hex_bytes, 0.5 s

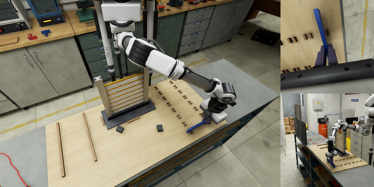R 330 642 365, 0 100 1, 45 1 -89, 7. Base. Camera 695, -1 75 66, 100 2 0

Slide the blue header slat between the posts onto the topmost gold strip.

6506EC2CB7E9810802FFF800800800
